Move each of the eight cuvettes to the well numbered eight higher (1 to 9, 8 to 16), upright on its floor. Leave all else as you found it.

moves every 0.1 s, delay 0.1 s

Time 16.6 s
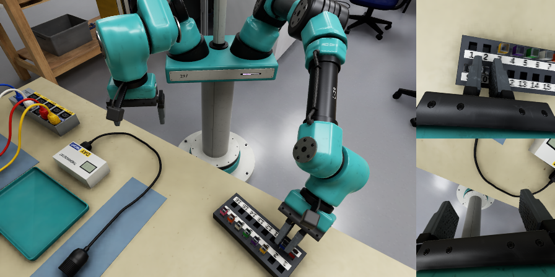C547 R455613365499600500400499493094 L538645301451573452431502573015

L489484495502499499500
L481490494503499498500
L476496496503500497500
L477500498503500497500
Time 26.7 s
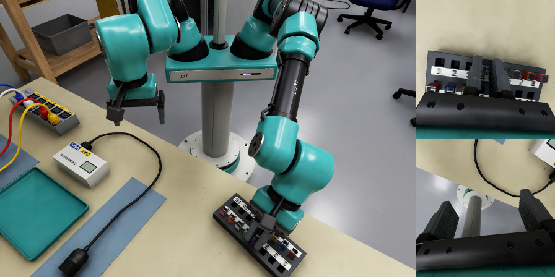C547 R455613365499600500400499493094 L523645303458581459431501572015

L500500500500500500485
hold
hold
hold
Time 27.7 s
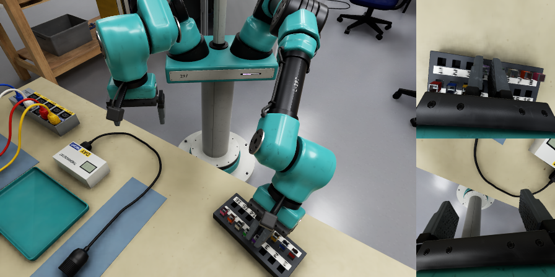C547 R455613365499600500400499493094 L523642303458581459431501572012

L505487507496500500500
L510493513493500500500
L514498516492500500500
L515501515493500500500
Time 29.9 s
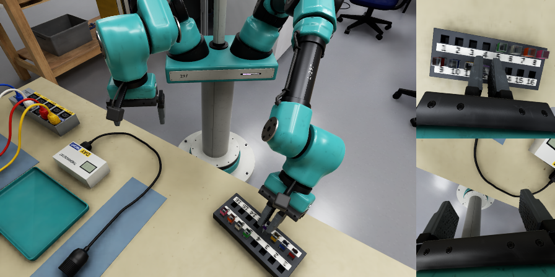C547 R455613365499600500400499493094 L530642310458580457431503572012

L499505499502500498500
L499504500
L500504500501500500510
L500502500501500500503
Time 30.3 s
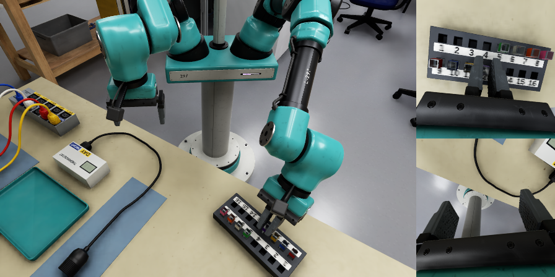C547 R455613365499600500400499493094 L530645309460582460431502572012

L500501500500500500500
hold
hold
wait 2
L499493499500500501500
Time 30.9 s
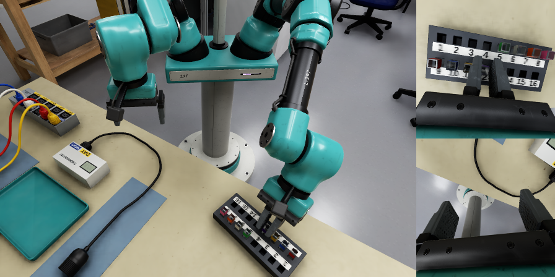C547 R455613365499600500400499493094 L530645309460582460431501572015

L496486497500500502500
L489486495501500500500
L481491494502500498500
L477495496502500497500
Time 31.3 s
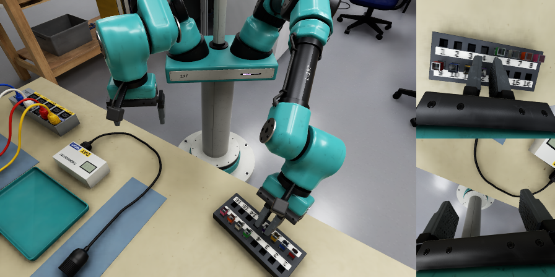C547 R455613365499600500400499493094 L528641308459582461431500572015

L478499498501500497500
L487502499
L495505500
L500504500
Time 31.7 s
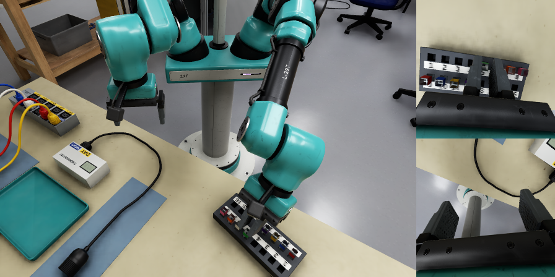C547 R455613365499600500400499493094 L519640307462584462431501572015

L500504500
hold
hold
hold
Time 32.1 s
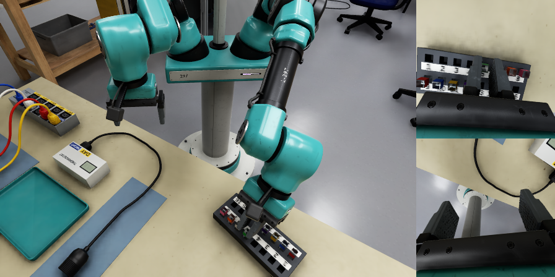C547 R455613365499600500400499493094 L519642307462584462431501572015

L500501500
L500503500
L500505500
L500505500
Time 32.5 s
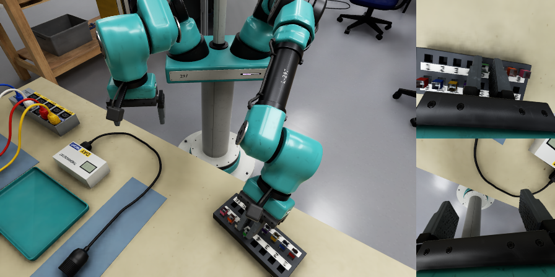C547 R455613365499600500400499493094 L519642307462584462431501572015

L500504500
L500504500
L500505500
L500505500
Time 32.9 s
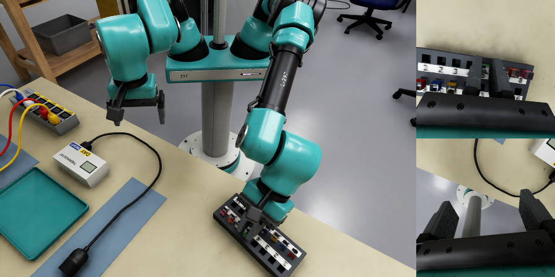C547 R455613365499600500400499493094 L519644307462584462431501572015

L500504500
hold
hold
L500500500500500500485
hold
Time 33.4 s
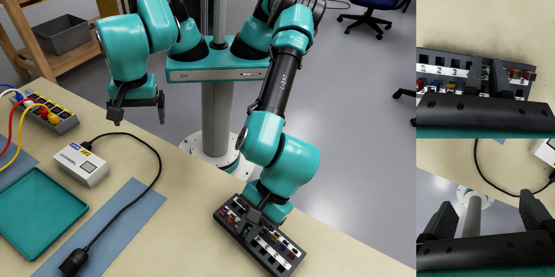C547 R455613365499600500400499493094 L519646307462584462431501572015

hold
L500500500
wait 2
L500495500
L500489500
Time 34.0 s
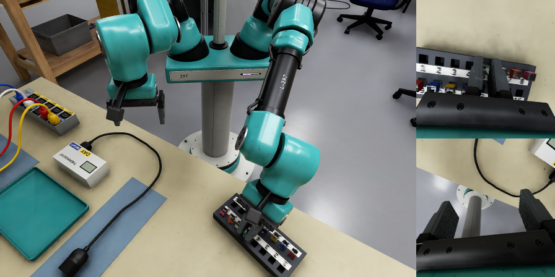C547 R455613365499600500400499493094 L519646307462584462431501572012

L500485500
L501484502499500500500
L505487507497500500500
L510493512494500501500
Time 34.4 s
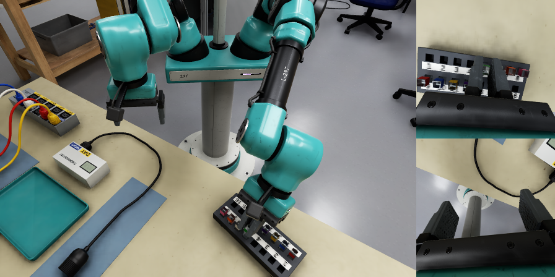C547 R455613365499600500400499493094 L519640308462584462431502572012

L514499515492500501500
L515501516492500500500
L510503512495500500500
L506504506498500500500
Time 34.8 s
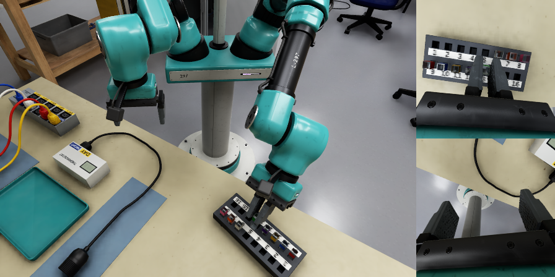C547 R455613365499600500400499493094 L524639313461579453431509572012

L502504502
hold
hold
L500500500499500500500
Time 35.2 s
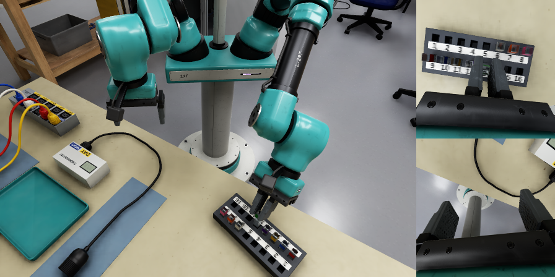C547 R455613365499600500400499493094 L526640315461578451431510572012

L500502499499500499500
L500503500
L500502502
L500501502
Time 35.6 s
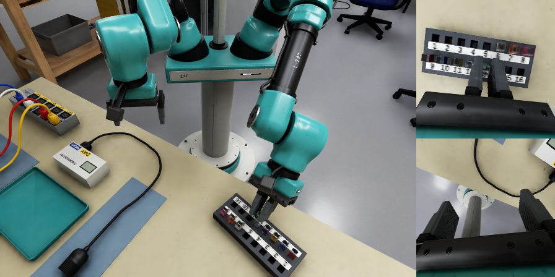C547 R455613365499600500400499493094 L526641315462578451431511572012

L500502500502500500500
L500504499505500500500
L500506498506500499500
L500505497505500499500
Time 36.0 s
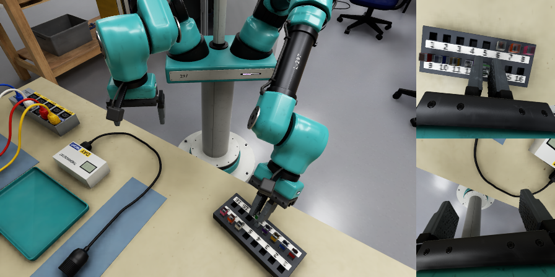C547 R455613365499600500400499493094 L526641315462580454431508572012

L500504497505500499500
L500504498504500500500
L500506499503500500500
L500505499
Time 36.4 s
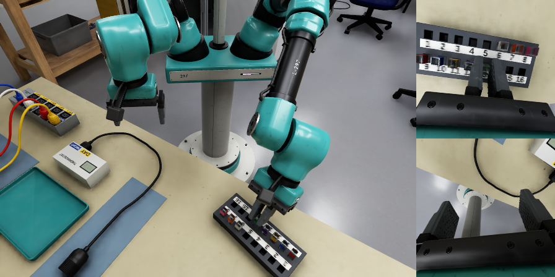C547 R455613365499600500400499493094 L526644314463584460431504572012

L500504499501500500500
L500503499500500500510
L500502500500500500503
L500501500
